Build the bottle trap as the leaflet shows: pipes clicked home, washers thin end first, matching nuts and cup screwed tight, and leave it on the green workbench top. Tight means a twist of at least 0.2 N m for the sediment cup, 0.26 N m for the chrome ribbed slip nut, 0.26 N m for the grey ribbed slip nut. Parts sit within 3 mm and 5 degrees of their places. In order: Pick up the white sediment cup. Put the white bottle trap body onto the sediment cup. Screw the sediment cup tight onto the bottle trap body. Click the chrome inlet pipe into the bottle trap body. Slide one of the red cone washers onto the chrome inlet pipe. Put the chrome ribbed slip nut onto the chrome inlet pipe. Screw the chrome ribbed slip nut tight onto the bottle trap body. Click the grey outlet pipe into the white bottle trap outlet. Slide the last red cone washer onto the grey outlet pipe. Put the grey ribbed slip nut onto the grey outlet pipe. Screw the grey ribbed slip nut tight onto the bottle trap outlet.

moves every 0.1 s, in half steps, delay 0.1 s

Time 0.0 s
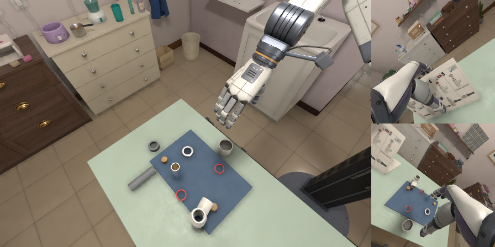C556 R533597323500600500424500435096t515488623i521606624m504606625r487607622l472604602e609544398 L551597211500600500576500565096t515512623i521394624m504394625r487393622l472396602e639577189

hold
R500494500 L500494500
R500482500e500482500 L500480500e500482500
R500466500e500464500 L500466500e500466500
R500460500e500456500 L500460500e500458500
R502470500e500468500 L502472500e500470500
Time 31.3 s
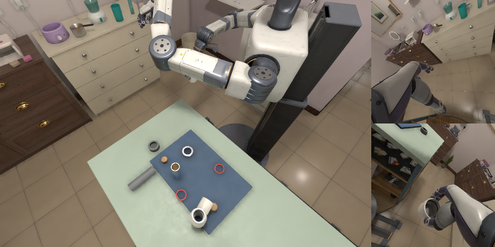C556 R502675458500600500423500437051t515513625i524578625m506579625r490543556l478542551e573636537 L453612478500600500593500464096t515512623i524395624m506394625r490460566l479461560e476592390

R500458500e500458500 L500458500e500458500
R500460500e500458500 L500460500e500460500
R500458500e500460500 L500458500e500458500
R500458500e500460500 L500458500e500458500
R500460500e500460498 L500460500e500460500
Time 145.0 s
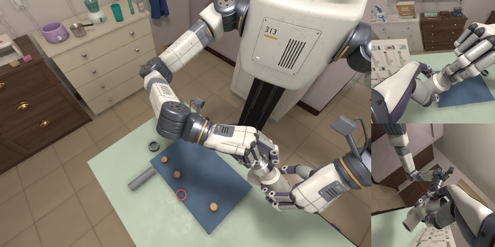C556 R537598287559568457573432491040t516519624i524574625m506574625r490543556l478542551e467609380 L548611279466583543561485578044t511483624i524424626m505423626r490458556l478459551e654605281

R500498500 L500500500
R498498502
hold
hold
hold
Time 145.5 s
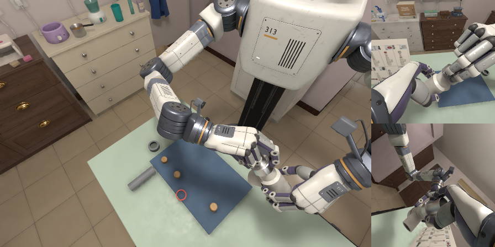C556 R537599287559569457573432491040t516519624i524574625m506574625r490543556l478542551e467609380 L548611279466583543561485578044t511483624i524424625m505422626r490458556l478459551e654605282

hold
R500500500514518489500
R502502500530534479500
R502502502539546471500 Lt507460487i497521495m500521494
R502502502540550469500e460458545
R502502500540550469500
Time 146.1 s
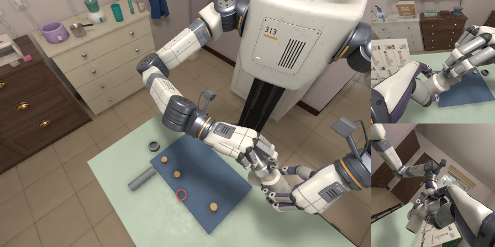C556 R537599287558569457557428461040t516519624i524574625m506574625r490543556l478542551e463608385 L548611279466583543561484578044t510483624i524424626m505422626r490458556l478459551e654605282

R502500500533540475500
R502500500523528483500
R502500500518520488500
R502500500516518488500e486408501
R503502504516516488500e494434499
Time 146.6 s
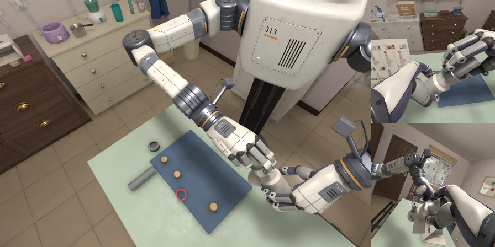C556 R537599287558570457530433432040t515519624i524574625m506574625r490543556l478542551e455589391 L548611279466583543561484578044t510483624i523424626m505422626r490458556l478459551e654605282

R503502504514516489500
R502500500516518488500e504546501
R500502498516520488500
R500500498519522486500
R502502498534538477500
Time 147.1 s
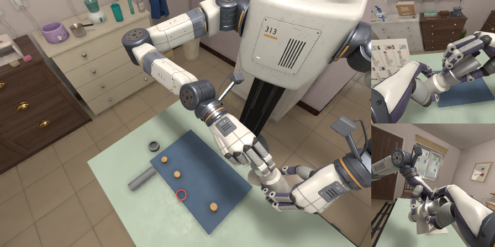C556 R537599288558569458510442419040t515519624i524574625m506575625r490543556l478542551e455591391 L548611279466583543561485578044t509483624i523424626m505422626r490458556l478459551e654605282

R502502500550558465500e532572469
R502500500562574456500
R500498498568582453500 L500496500
R502500498569582451500e545490413
R502500500569582451500
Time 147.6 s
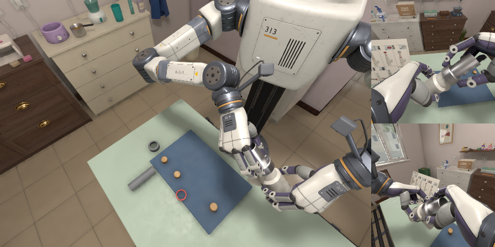C556 R537598287558569458446495416040t515519624i524574625m506575625r490543556l478542551e464600378 L548611279466583543561485578044t510483624i523424626m505422626r490458556l478459551e654605282

R502500500570580453500
R502500502572580452500e560468414
R500500502572578452500e545438431
R500498502572578452500e525406452
R498496502561568459500e509396474
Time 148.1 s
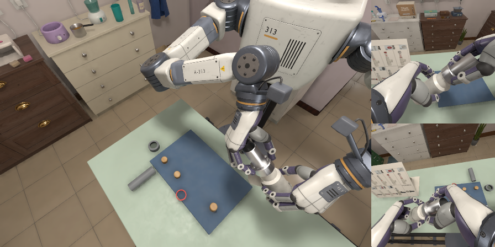C556 R537598287558570458419552474040t515519624i524574625m506575625r490543556l478542551e474592363 L548610279466583543561485578044t510483624i523424626m505423626r490458556l478459551e654605282

R499494504548554467500e503412487
R498494502528532480500e501448496
R498496502514514489500
hold
hold
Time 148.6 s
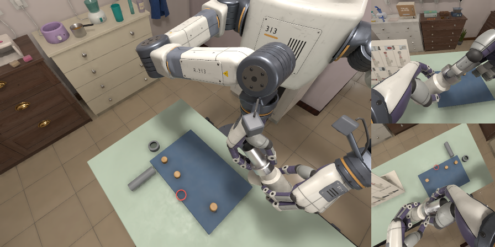C556 R537598287559570459430569518040t515519624i524574625m506575625r490543556l478542551e475575359 L548610279466583543561485578044t511483624i524424626m505423626r490458556l478459551e654605282

hold
R500500500500500500500
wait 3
Rt502528492i498485496m500485495
Rt501509499i499496499m500496499
Rt500499500i500501500m500501500
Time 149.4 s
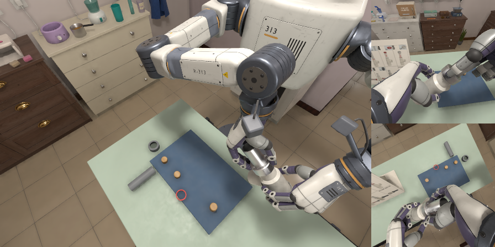C556 R537598287559570460430569518041t515519624i524575625m506575625r490543556l478542551e476575359 L548610279466583543561485578044t511483624i524424626m505423626r490458556l478459551e654605282

Rt500497500i500503500m500503500
Rt500494499i500505500m500505500r500500501
Rt500487499i500513500m500513500r500498503l500500503
Rt500491500m500509500r500498506l501498505
Rt500496500i500504500m500504500r500499504l501497504
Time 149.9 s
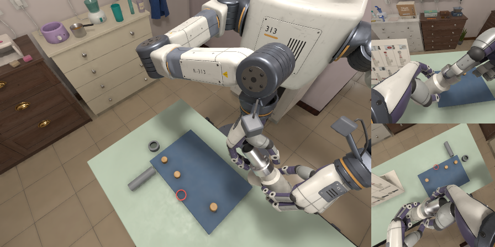C556 R537598287559570460430569518065t515507624i524587626m506587625r490541559l478541554e475575359 L548611279466583543561485578044t511483624i523424626m505423626r490458556l478459551e654605282

R500500500496496503500r500500503l501498504
R500500500484480512500r500500502l500500503e486486513
R500500500468462523500
R498500500450440535500r500500502l500500502 Lt505460486i499520495
R500500502438426544500r500500502
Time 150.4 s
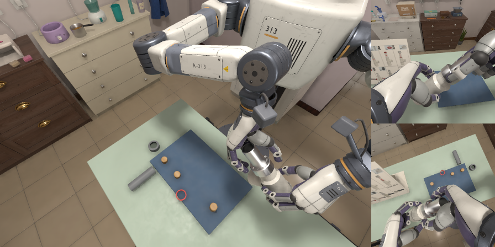C556 R537598287559570460422562494063t515508624i524586625m506586625r490541563l478540558e473574361 L548611279466583543561485578044t511483624i523424626m505423626r490458556l478459551e654605282

R500500500432420547500r500500502e450516562 Le502500500
R500500500430418547500r500500502
R500500500431416549500
R500500502432418547500e453528579
R500500500432418547500e457512578
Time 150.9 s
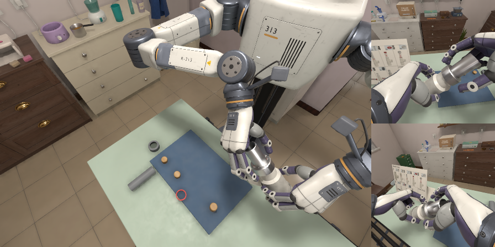C556 R537598287558571460446497416063t515508624i524586625m506586625r490541566l478539559e459580380 L548611279466583543561485578044t510483624i525424626m506422626r490458556l478459551e654605282

R498500500430418547500
R498500500434422545500e476482552
R500500500437426542500
R500498498439428539500
R497496496441428539500
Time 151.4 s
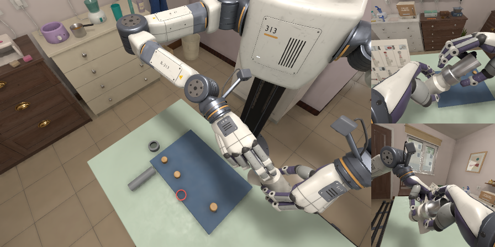C556 R538598287557571459512444418063t515508624i524586625m506586625r490541566l478539559e454576390 L548611279466583543561485578044t510483624i525424626m506422626r490458556l478459551e654604282

R495496497439426541500e533398460
R498498498436422544500
R498504502436418546500
R498500500435416548500e545476433
R500500500433418549500
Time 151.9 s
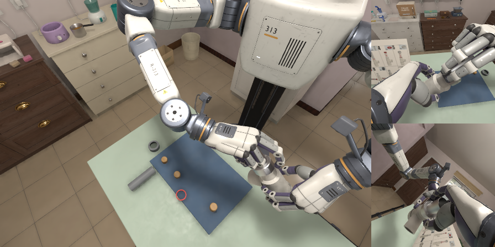C556 R537598288558570459576435496063t515508624i524586625m506586625r490541566l478539559e463555377 L548611279466583543561485578044t510483624i525424626m506422626r490458556l478459551e654605282

R502500498433418549500e555480431 Lt508460487m500521493
R502500498433416549500
R502498498433416549500
R502498498433418549500 L500500500
R502498498433418549500e558460463
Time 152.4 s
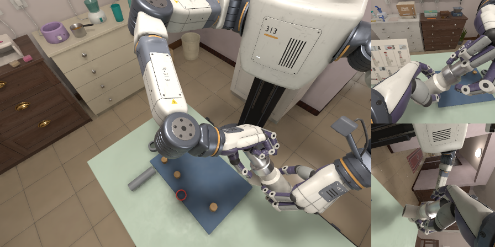C556 R537598288558570459569483570063t515508624i524586625m506586625r490541566l478539559e474551365 L548611279466583543561485578044t511483624i525424626m506423626r490458556l478459551e654605282

R502498498433416549500
R504498497433416549500
R504496497438424544500
R502496500450440535500e520454510
R500498500466460523500t500513501i500488500m500488500
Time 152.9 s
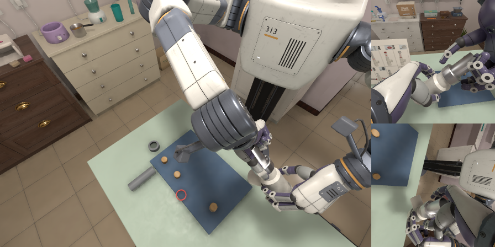C556 R537598287559570460498551586063t515508624i524586625m506586625r490541566l478539559e486538361 L548611279466583543561485578044t511483624i525424626m506423626r490458556l478459551e654605282

R500500500484482512500
Rt500512500i500488500m500488500
Ri500492500m500489500
Rt501513498i499493499m500494498r500500499l501500499
R500498500500500500500t502529492i498487497m499488495r500500497l501500497
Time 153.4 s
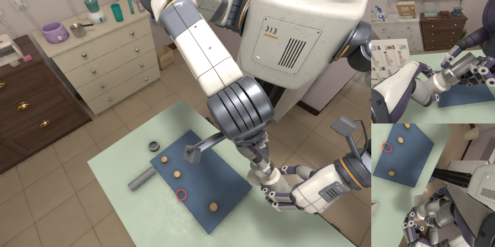C556 R537598287558571460489556582043t515516625i524574626m506573626r490541566l479539559e487536362 L548611279466583543561485578044t511483624i525424626m506423626r490458556l478459551e654605282

Rt504541486i497482495m499484493
Rm499483493r500500497
R500500500t504540486i498477494m500479493r500500497l500500498
Rt504539486l500500498
Rr500500497l501501498
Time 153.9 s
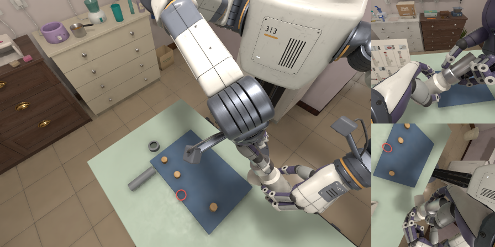C556 R537598287558571459488557582041t515519624i524575626m506574625r490540561l479539556e487536362 L548611279466583543561485578044t512483624i525424626m506423626r490458556l478459551e654605282

Rr500500497l501501498
hold
R500500500502502498500r499501498l500500498
R500500500514518489500
R500500500530536479500
